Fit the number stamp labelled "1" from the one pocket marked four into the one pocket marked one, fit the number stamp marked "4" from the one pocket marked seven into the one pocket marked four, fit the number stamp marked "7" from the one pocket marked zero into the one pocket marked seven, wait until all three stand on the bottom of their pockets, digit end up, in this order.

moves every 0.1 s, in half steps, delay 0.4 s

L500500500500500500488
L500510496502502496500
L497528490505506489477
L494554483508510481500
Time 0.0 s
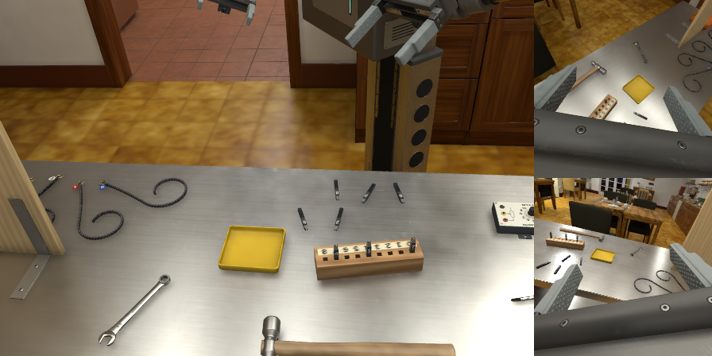C539 R463618546496507400408460500110e422607665 L532595435428550451449511586110e638583470

L491578473511514475489
L488592467513516472500
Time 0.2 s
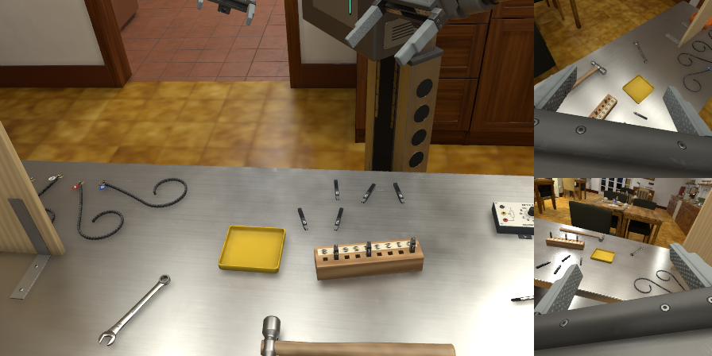C539 R463618546496507400408460500110e422607665 L532595435429551451450512586098e638583470

L488600465513518470488
L490604465513518470500
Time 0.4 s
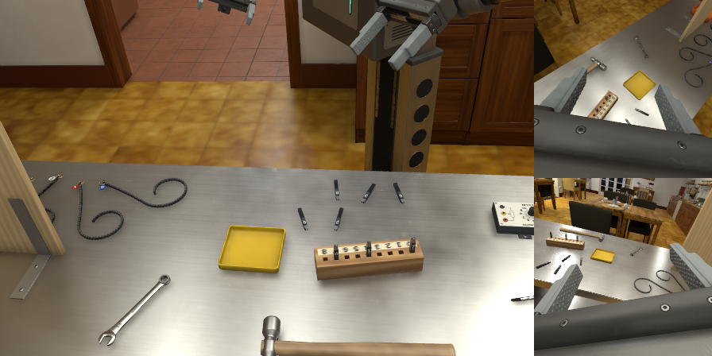C539 R463618546496507400408460500110e422607665 L532600433430556455454512588086e636583468

L490602465513516470488
L492598465513516472500
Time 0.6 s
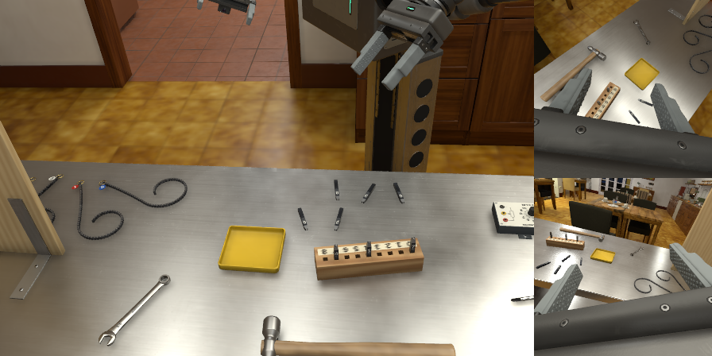C539 R463618546496507400408460500110e422607665 L531607430433563460458512590075e635584466

L492598465511516473500
L492594467511516473493
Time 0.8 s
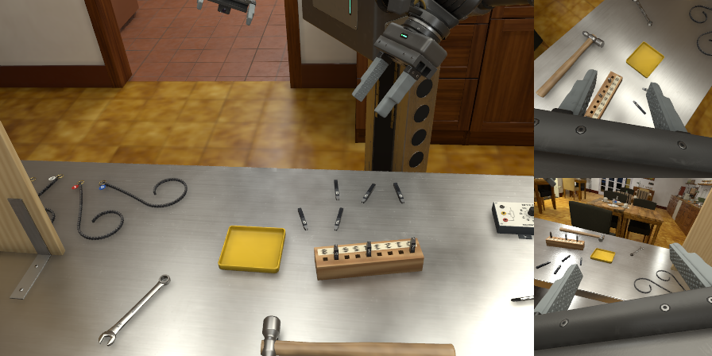C539 R463618546496507400408460500110e422607665 L529617427438571468466512593063e631585463

L492592467511514473500e431462479
L493590469511514473500e420446485
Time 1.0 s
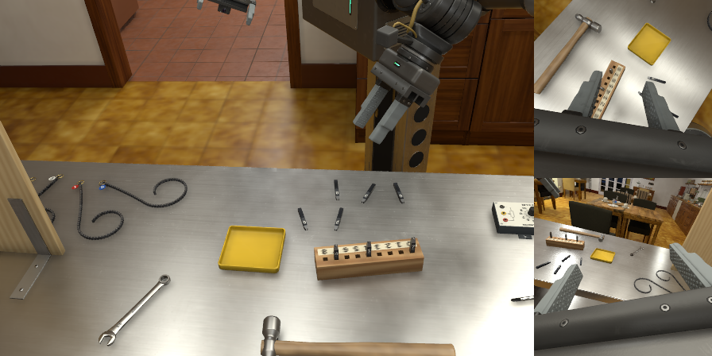C539 R463618546496507400408460501110e422607665 L528630422445580477474510596051e623587457

L493588471511516473500e404450482
L493580473511516475500e402466483
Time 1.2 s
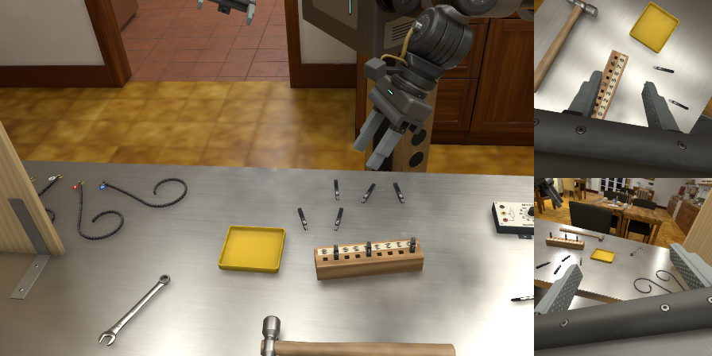C539 R463618546496507400408460501110e422607665 L528638419450585482479509597045e621587455

L496562478508512481500e420486485
L496538486505506487500e447498490
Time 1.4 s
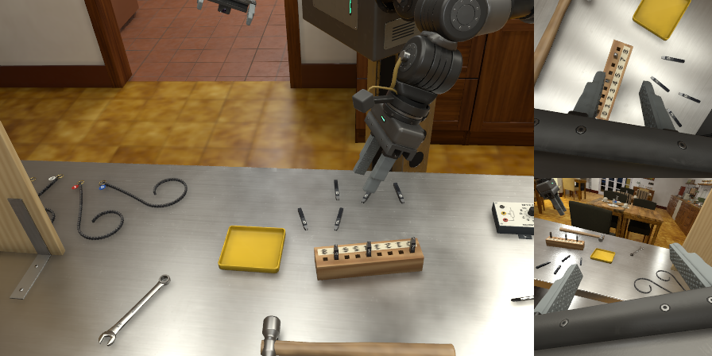C539 R463618546496507400408460501110e422607665 L527650415460591489486505599044e609580452

L499516494e475500495
hold
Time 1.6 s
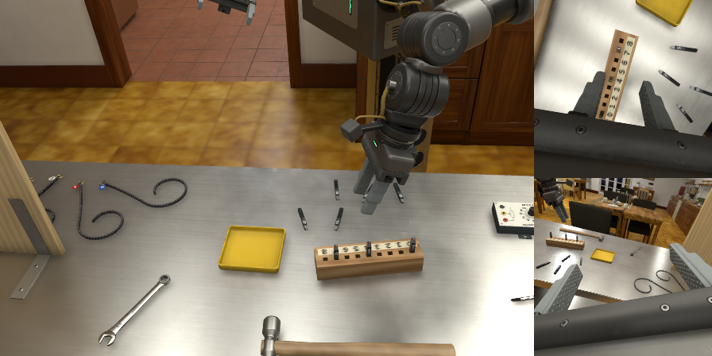C539 R463618546496507400408460501110e422607665 L526657413467594494492503600044e604578451

L502498502500500500500
hold
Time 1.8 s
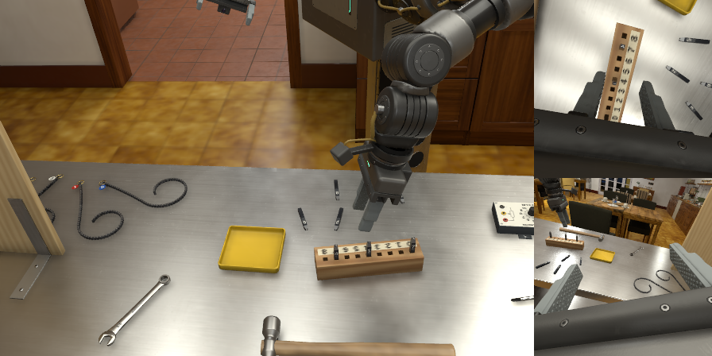C539 R463618546496507400408460501110e422607665 L526663411474596499496500600044e592576449

hold
L504518498500500500482
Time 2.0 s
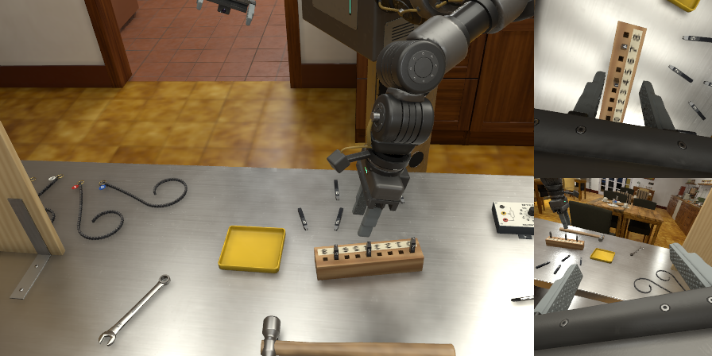C539 R463618546496507400408460500110e422607665 L526664410474597499496500600044e591576449

L508538495
L511560495
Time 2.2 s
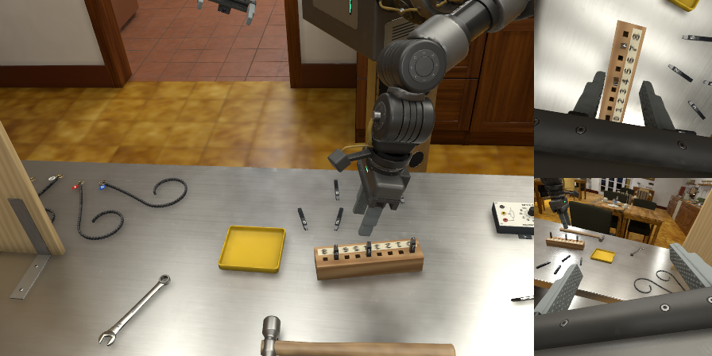C539 R463618546496507400408460501110e422607665 L526664411474597499496500600044e591576449

L511572495
L508568495
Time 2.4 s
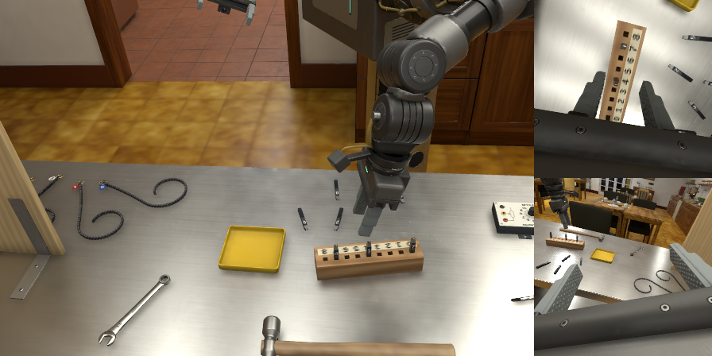C539 R463618546496507400408460500110e422607665 L526665410474597499496500600044e591577448

L502552498
L500528500
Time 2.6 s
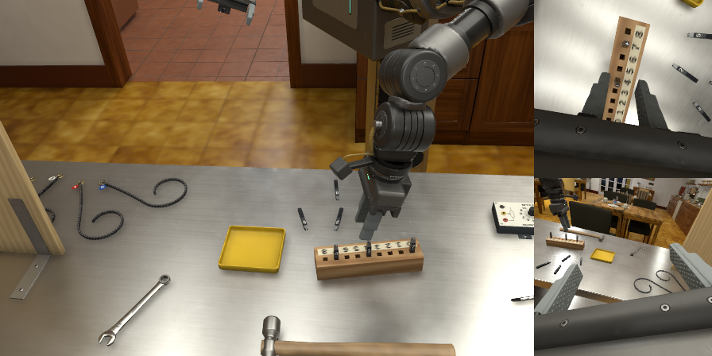C539 R463618546496507400408460500110e422607665 L527669410474597499496500600027e591578448

hold
hold
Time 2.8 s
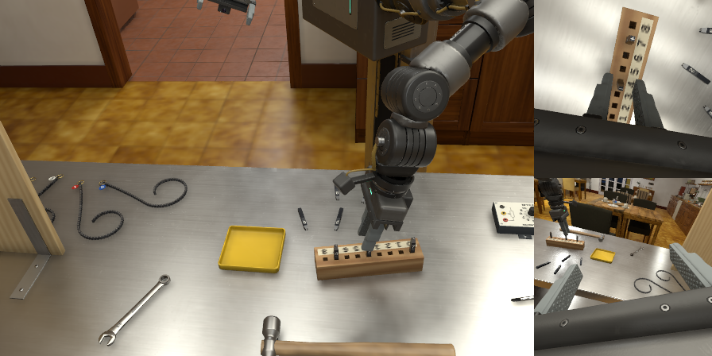C539 R463618546496507400408460500110e422607665 L528677409474597499496500600026e591582446

L500500500
L500500500500500500474
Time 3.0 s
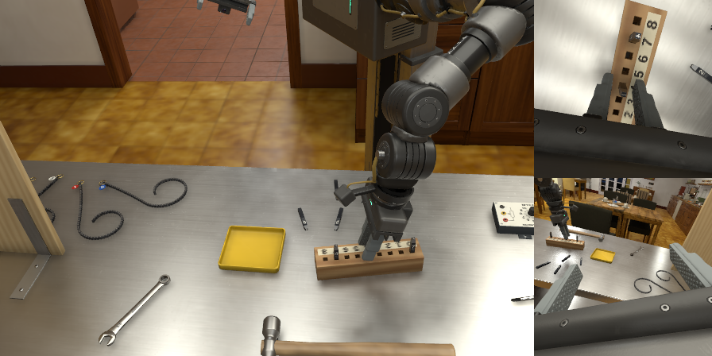C539 R463618546496507400408460500110e422607665 L528681409474597499496500600026e590584445

hold
hold
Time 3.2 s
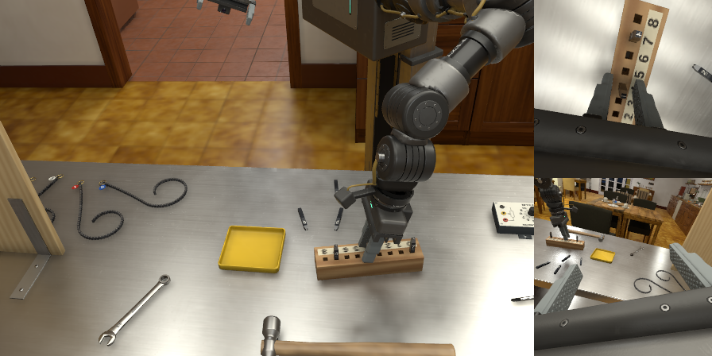C539 R463618546496507400408460500110e422607665 L528682409474597499496500600026e590585445

hold
hold
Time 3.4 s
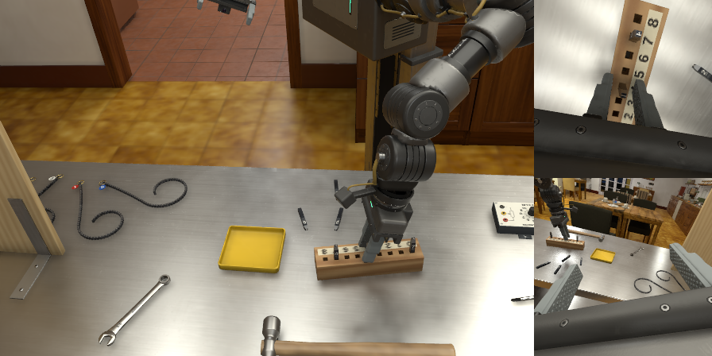C539 R463618546496507400408460500110e422607665 L528682409474597499496500600026e590585445

hold
hold
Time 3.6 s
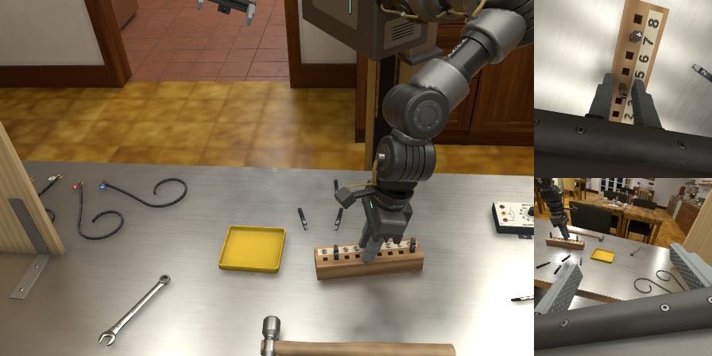C539 R463618546496507400408460500110e422607665 L528682409474597499496500600016e590585445

hold
hold
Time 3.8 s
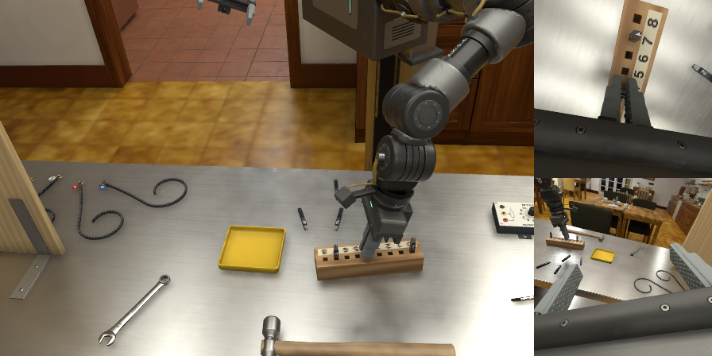C539 R463618546496507400408460500110e422607665 L528682409474597499496500600007e590585445

L500486500
L500470500
L500454500
L504446502
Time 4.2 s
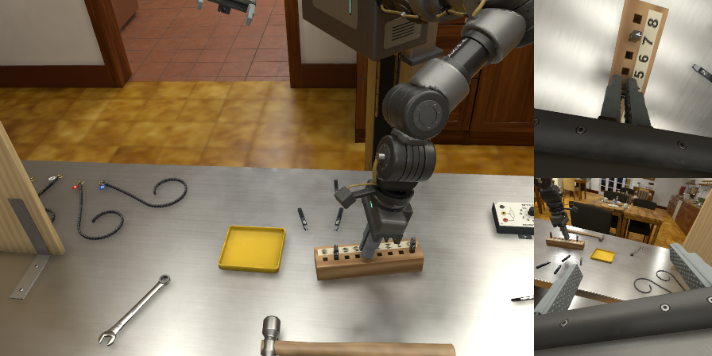C539 R463618546496507400408460500110e422607665 L528682409474597499496500600007e590585445

L522452502
L545468503
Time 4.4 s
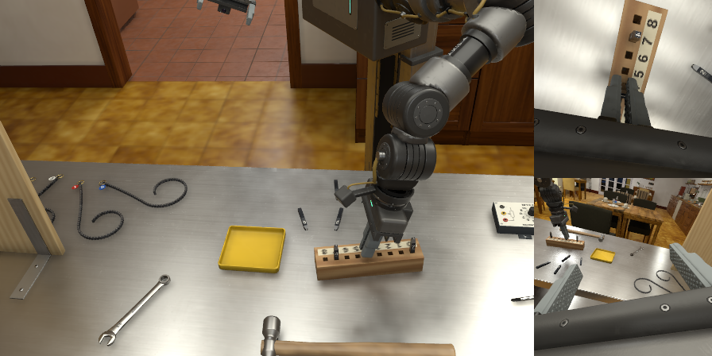C539 R463618546496507400408460500110e422607665 L528679409474597499496500600007e591584446

L563486501e564514511
L568500501
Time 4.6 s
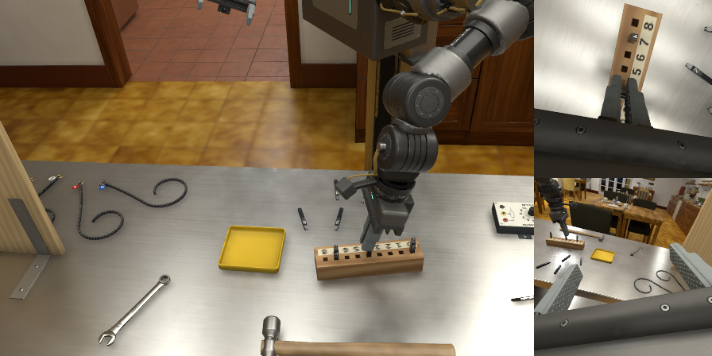C539 R463618546496507400408460500110e422607665 L528674409474597499496500600007e592581447

L551516503
L528522503
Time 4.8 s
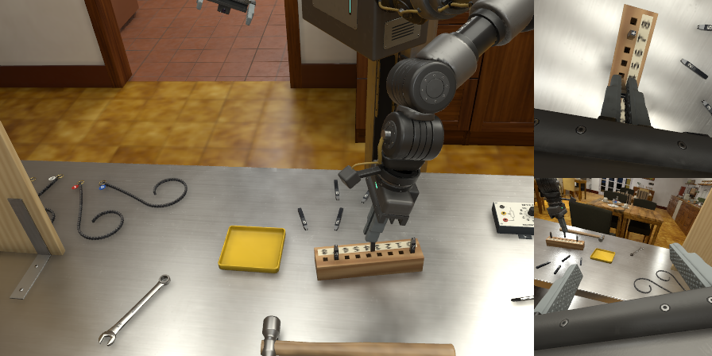C539 R463618546496507400408460500110e422607665 L531671409474597499496500600007e594580447

L510518501
L502506500
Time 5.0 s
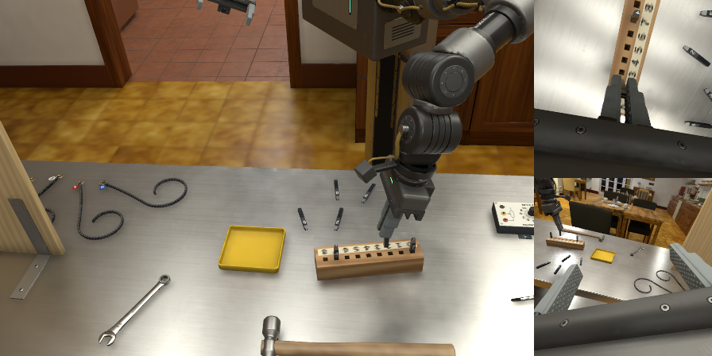C539 R463618546497507400408460500110e422607665 L540670409474596499496500600007e603583449

hold
hold
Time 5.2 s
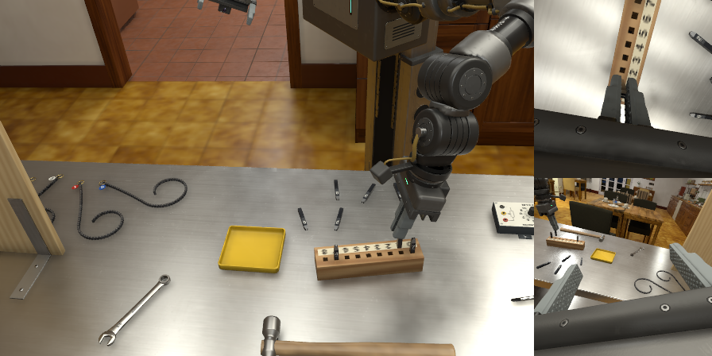C539 R463618546496507400408460500110e422607665 L543672410474597499496500600007e606585449

hold
hold
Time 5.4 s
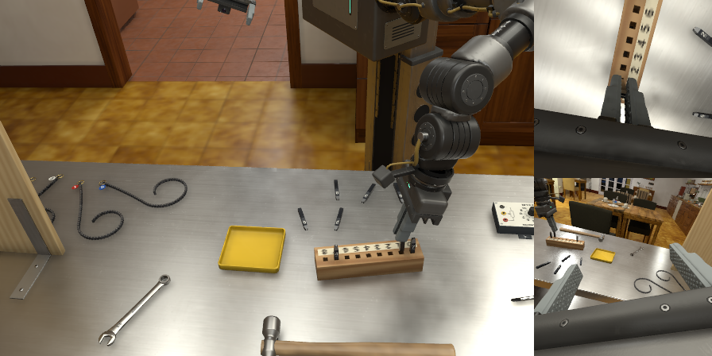C539 R463618546496507400408460500110e422607665 L543673410474597499496500600007e606585449

L500502500
L500506500
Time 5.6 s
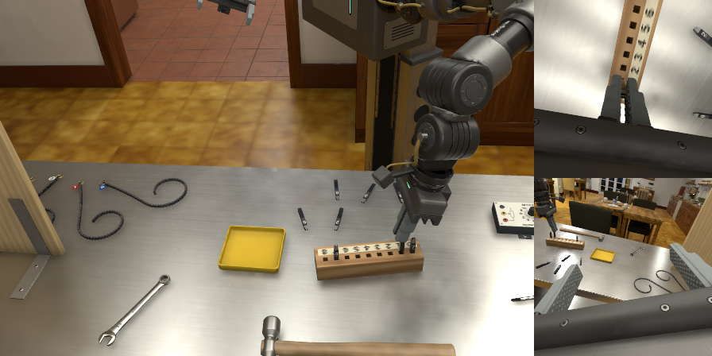C539 R463618546496507400408460500110e422607665 L543673410474597499496500600007e606585449

L500510500
L500510500
L500508500
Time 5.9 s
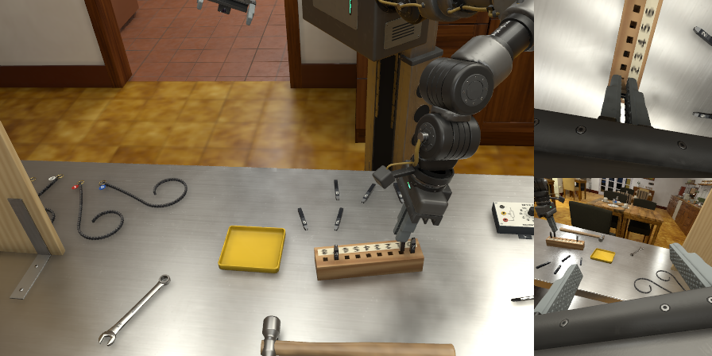C539 R463618546496507400408460500110e422607665 L543673410474597499496500600007e606585449

L500508500
hold
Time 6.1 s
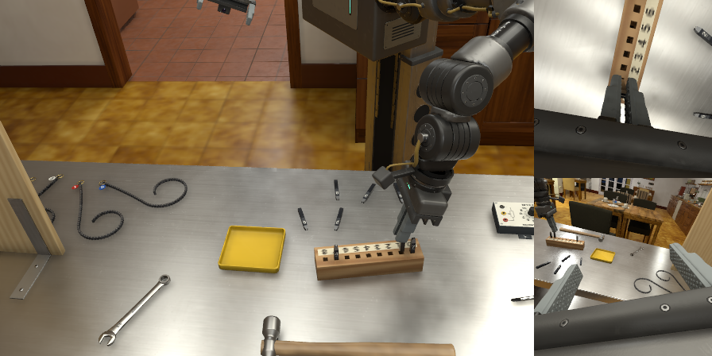C539 R463618546496507400408460500110e422607665 L543674410474597499496500600007e606586449

hold
hold
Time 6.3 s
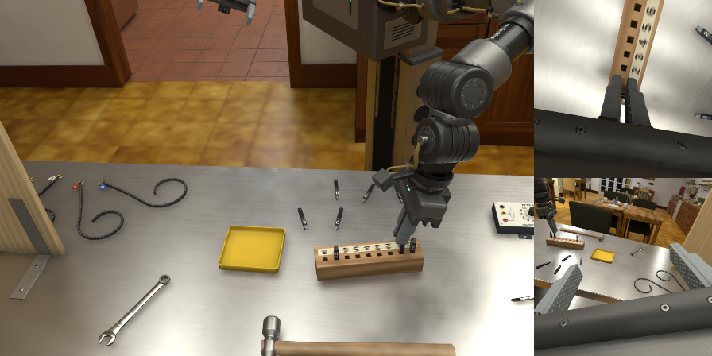C539 R463618546496507400408460500110e422607665 L543675410474597499496500600007e606586449

L500510502
L500520502
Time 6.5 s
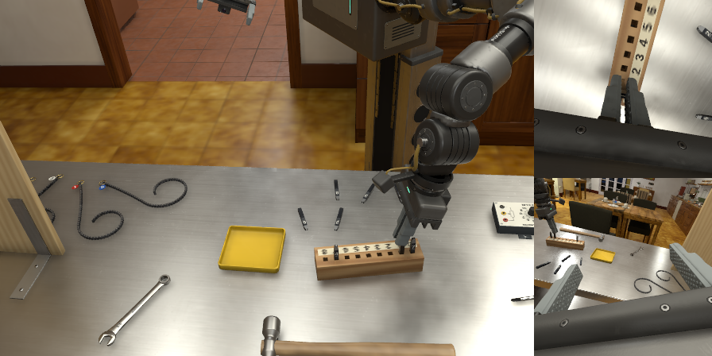C539 R463618546496507400408460500110e422607665 L543676410474597499496500600007e606587449

L500526500
L500524500
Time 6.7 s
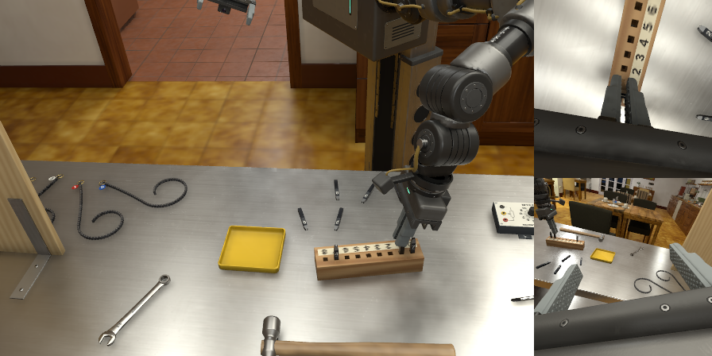C539 R463618546496507400408460500110e422607665 L543676410474597499496500600007e606587449

L500518500
L500512500500500500519
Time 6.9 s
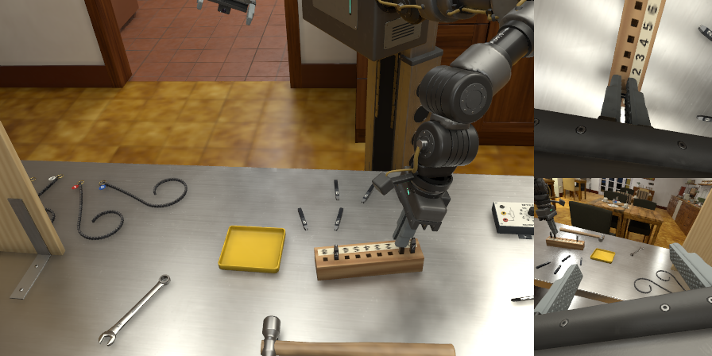C539 R463618546496507400408460500110e422607665 L543678410474597499496500600007e606588448

hold
hold
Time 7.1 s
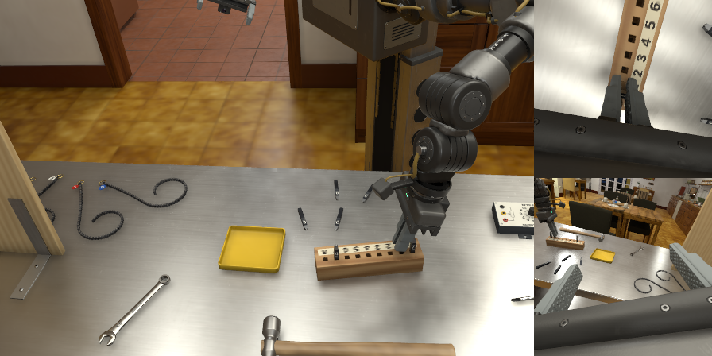C539 R463618546496507400408460500110e422607665 L543681410474597499496500600007e606589448

hold
hold
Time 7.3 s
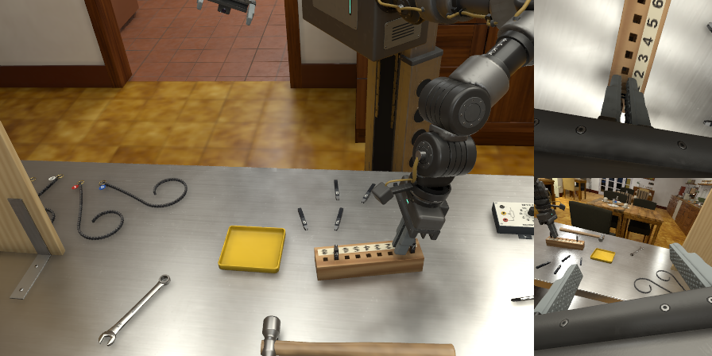C539 R463618546496507400408460500110e422607665 L543682410474597499496500600007e606590448

hold
hold
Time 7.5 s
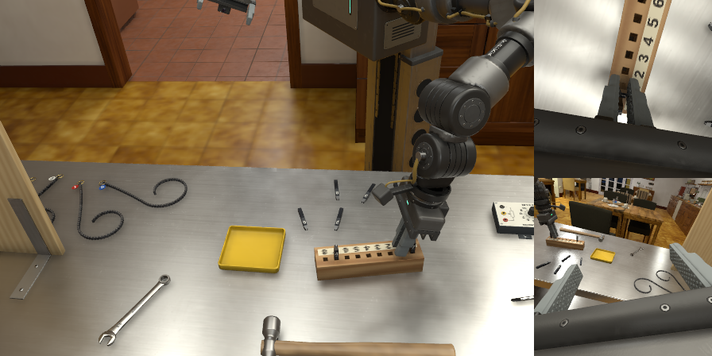C539 R463618546496507400408460500110e422607665 L543682410474597499496500600018e605590448

hold
hold
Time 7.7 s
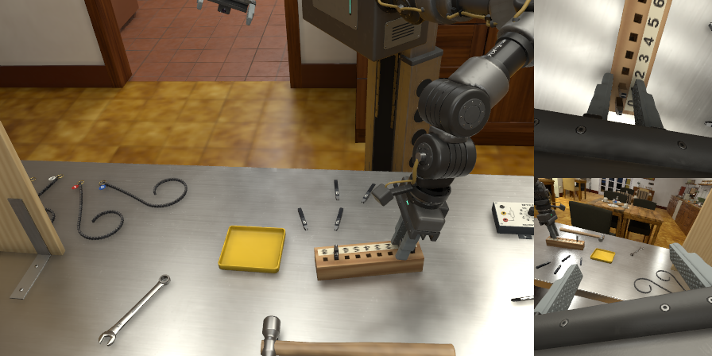C539 R463618546496507400408460500110e422607665 L543682410474597499496500600026e605590448

hold
L500482500
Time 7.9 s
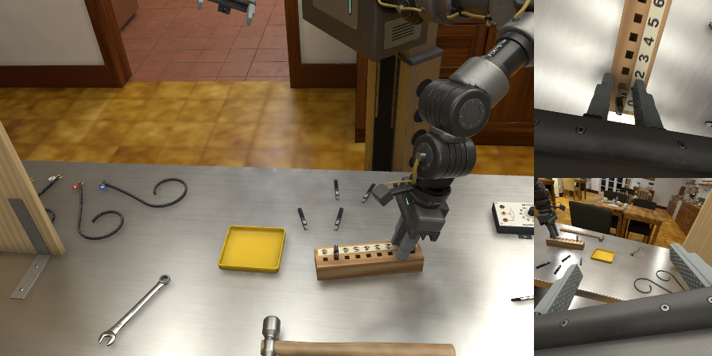C539 R463618546496507400408460500110e422607665 L543682410474597499496500600026e605590448

L496462500
L482444500
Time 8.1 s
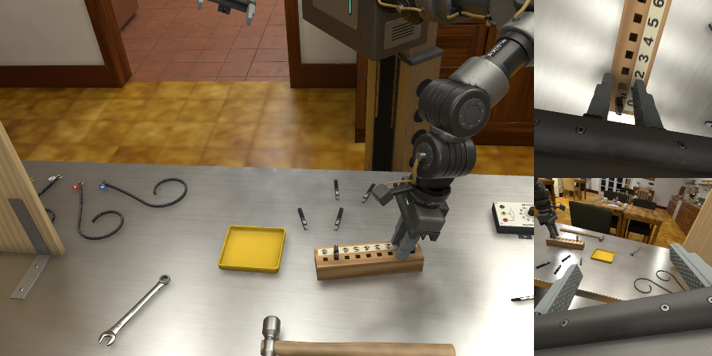C539 R463618546496507400408460500110e422607665 L543682410474597499496500600026e605590448

L464440502
L434458499
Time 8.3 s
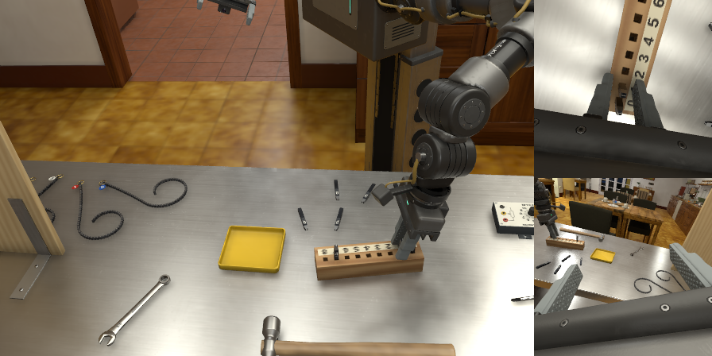C539 R463618546496507400408460500110e422607665 L543682410474597499496500600026e605590448

L409486496
L399502497
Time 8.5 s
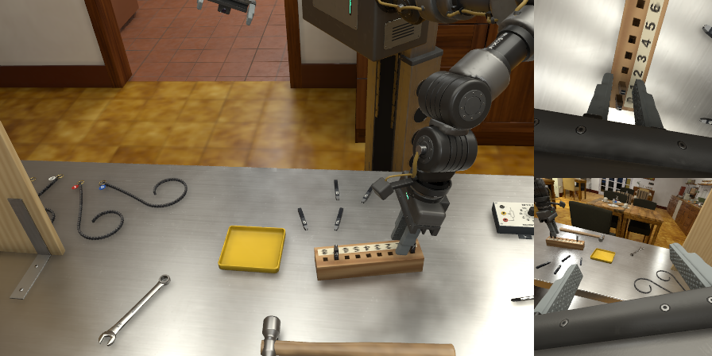C539 R463618546496507400408460500110e422607665 L542676410474597499496500600026e605586448

L403504497
L423502498
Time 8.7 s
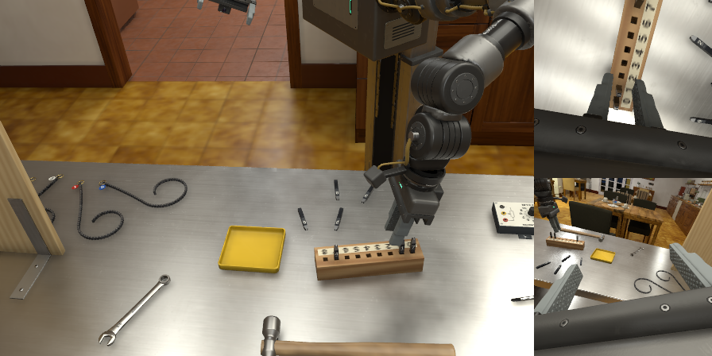C539 R463618546496507400408460501110e422607665 L538671410474597499496500600026e603584449

L448500500498500502500
L474500501
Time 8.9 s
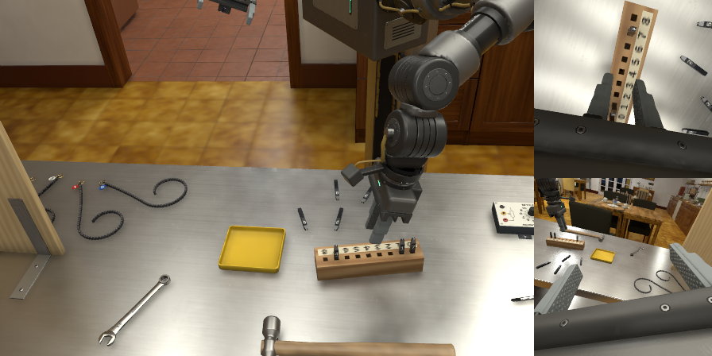C539 R463618546496507400408460501110e422607665 L528671409475597499496500600026e594581448

hold
hold
